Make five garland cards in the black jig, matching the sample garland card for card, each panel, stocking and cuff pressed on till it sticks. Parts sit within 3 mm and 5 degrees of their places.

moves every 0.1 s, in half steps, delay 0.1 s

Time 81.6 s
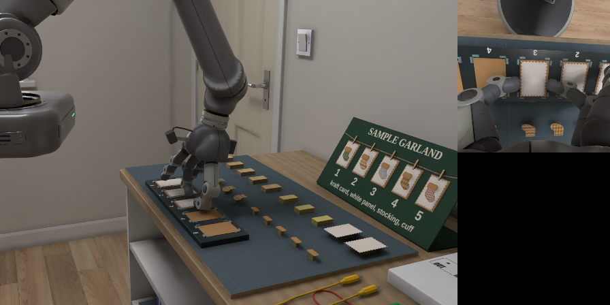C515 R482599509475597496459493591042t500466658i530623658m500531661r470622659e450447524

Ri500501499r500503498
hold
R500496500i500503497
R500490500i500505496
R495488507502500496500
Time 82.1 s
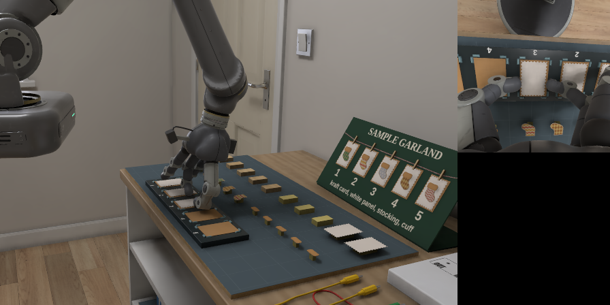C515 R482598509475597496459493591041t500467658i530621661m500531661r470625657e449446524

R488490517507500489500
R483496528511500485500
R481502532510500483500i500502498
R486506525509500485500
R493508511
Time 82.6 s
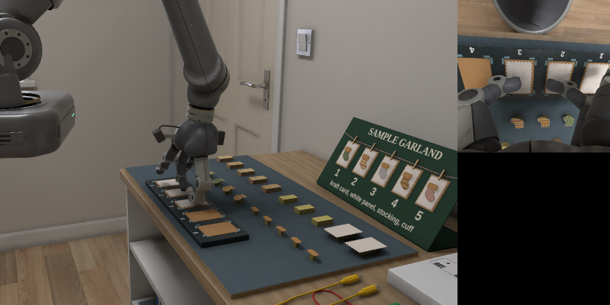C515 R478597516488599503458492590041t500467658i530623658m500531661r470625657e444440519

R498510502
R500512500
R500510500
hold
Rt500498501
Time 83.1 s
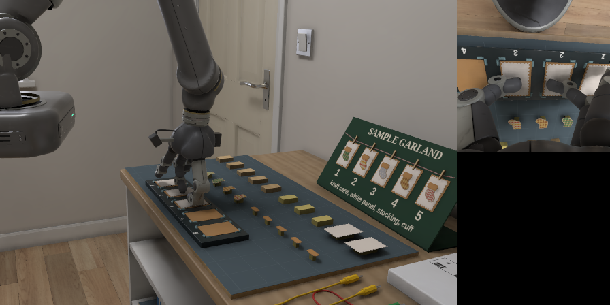C515 R478599516489599504458492590040t500468657i530623659m500531661r470625657e445440519

hold
Rt500498502
Rt500498502
Rt500498503
R500498500
R500484500t500497503
R515472492500500502500e486490499
R542470478498500504500t500500499e498500502
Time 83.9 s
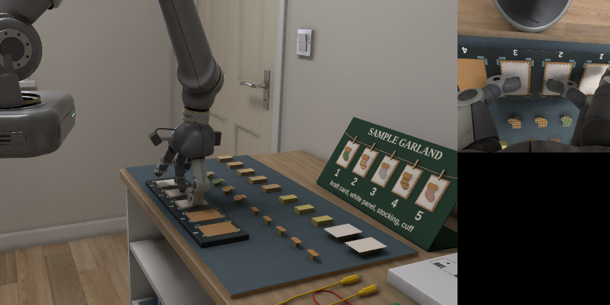C515 R478597516489599504458492590042t500466659i530623659m500531661r470625657e443439518

R569480467497500506500t500501499e522514502
R586492458495500507500e544530502
R594498455495500507500e552538501
R594500455494500505500e556544499
R594500453494500505500e556546495
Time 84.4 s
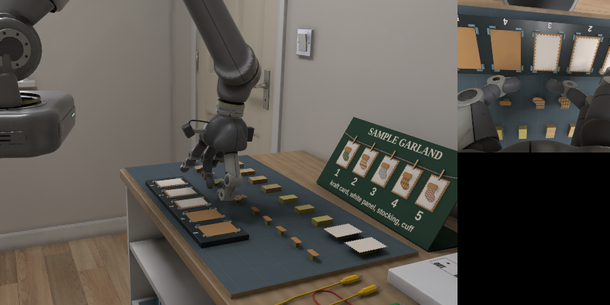C515 R500593506483599500458493591042t500466658i530623659m500531661r470624657e454447518

R594500453494500505500e556550493
R594500453494500505500e555554489
R594500455494500505500e557556484
R594502455494500505500e556560480
R594502453494498505500e556566475
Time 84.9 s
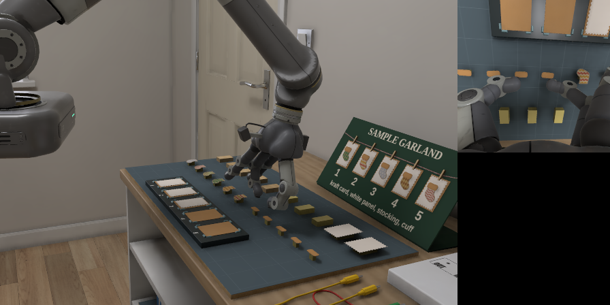C515 R523592494478597495459495591042t500466658i530623659m500531661r470624657e467459516

R594502453494498505500e553570469
R594500453494500505500e553576463
R588502457494500503500e550578459
R581506462496500502500e544582458
R567510467496500502500
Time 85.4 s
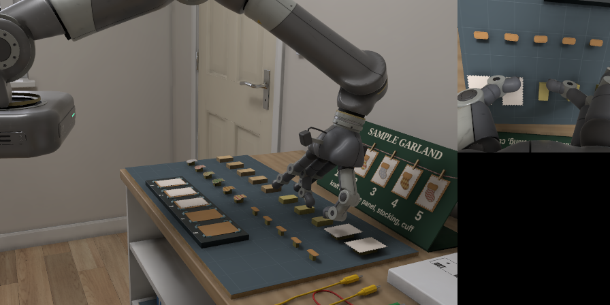C515 R551593480472596489458498591042t500466658i530623659m500531661r470624657e485485503

R542520478
R519526490
R506516499500498498500
hold
hold
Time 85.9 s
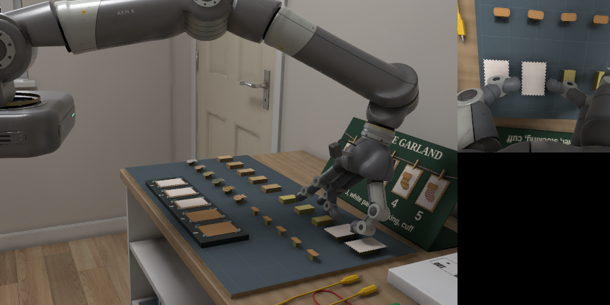C515 R559597476471595488458499591042t500466658i530623659m500531661r470624657e489495499

hold
R500506500
R500512500
R500510498
R500506500
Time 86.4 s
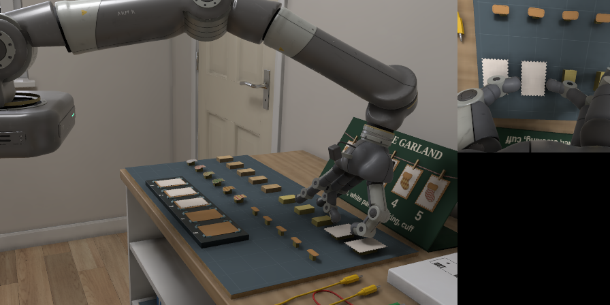C515 R559599476472595488458499591042t500466658i530623659m500531661r470624657e489496499

hold
hold
R500500500
hold
hold
Rt500506500i500502498m500494500
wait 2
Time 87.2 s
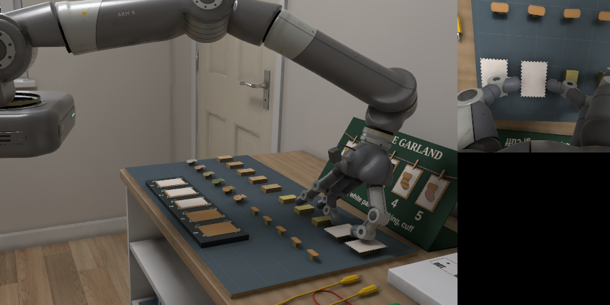C515 R559599476472595488458499591040t500467658i530623659m500530661r470624657e489496499

Rt500500499i500502498m500498498
Rt500501498i500499500m500496497r500497502
Ri500498502r500495504
Rt500502499i500498502m500496499r500495504
Rt500503499i500499500r500492506
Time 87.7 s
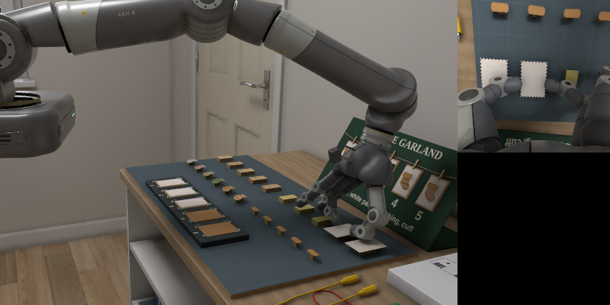C515 R559599476472595488458499591037t500468658i530618663m500528660r470621660e489496499

hold
Ri500499501r500493505
Ri500494504
R500492500t500502499i500494504m500497499
R500480500i500498501r500499501
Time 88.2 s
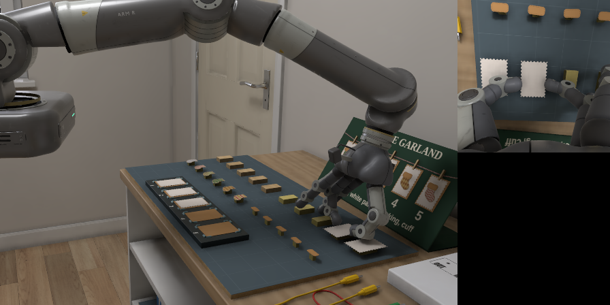C515 R559599476472595488458499591036t500468658i530614666m500528660r470613666e489496499

R486472503i500501499r500501499
R463470508502500500500i500502498r500502498
R439476514i500502499r500503498
R422488520502500500500i500503498m500498499r500503498e462422542
R412496521502502500500e456426542
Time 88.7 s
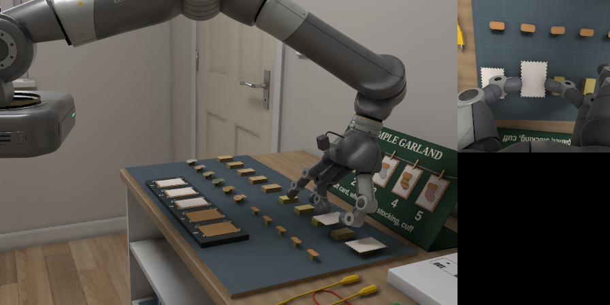C515 R552593478472595489458498591036t500468658i530614665m500528660r470614665e484483503

R408498521502502500500r500502499e453428535
R406498521504500500500t500501500i500501499e454434527
R406498521504500500500i500501499r500501499
R406498521502502500500
R406498523502502500500i500501499
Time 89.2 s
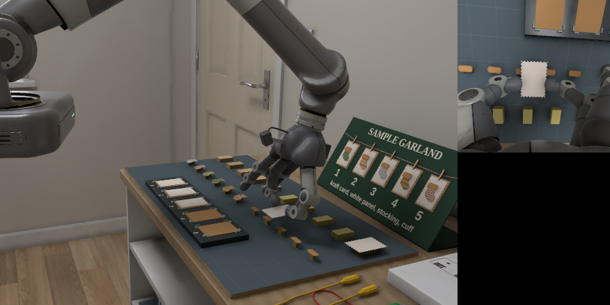C515 R523593484474596492458496591036t500468658i530616663m500528660r470617664e469460513

R404498523e453452515
R404498523502500502500e453456513
R408500523504500500500e456458506
R412504521504502500500e460464504
R429510515e474478503
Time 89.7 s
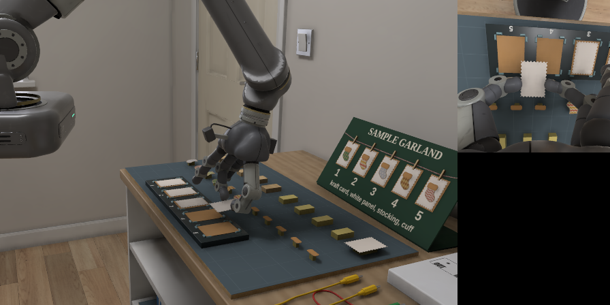C515 R499593490475597495459494591036t500468658i530617663m500528660r470617663e458449515

R461520510e496496502
R486520503e508508503
Re506506501
R500502498502500500500
hold
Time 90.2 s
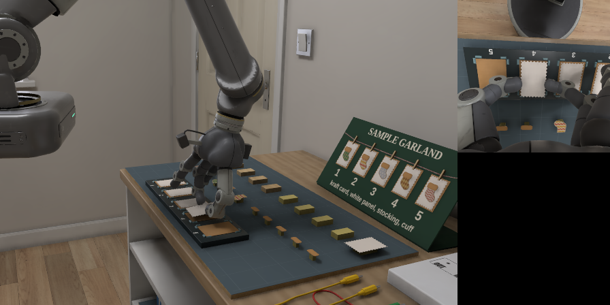C515 R489596492475597496460494591036t500468658i530617663m500528660r470617663e455447516

hold
R502506502
R502510502500498500500
R502510500
R502508500
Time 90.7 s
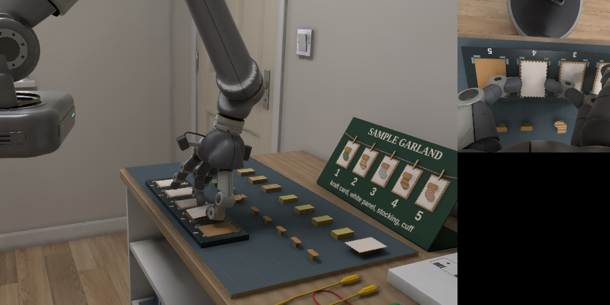C515 R489598492475597496459493591036t500468658i530617663m500528660r470617663e456448515

hold
hold
hold
Rm500499500
Rt500499500m500499500
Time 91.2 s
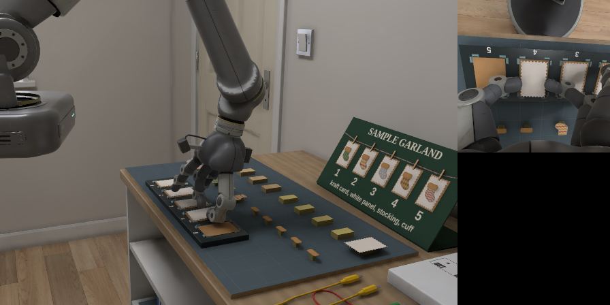C515 R490599492475597496459493591036t500468658i530617663m500528660r470617663e457449515

Rt500498500m500502500
Rt500497500m500503500
Rt500498500i500502499r500502498
Rt500499500i500505497r500505496
Ri500505496r500506495
Ri500504496r500505496
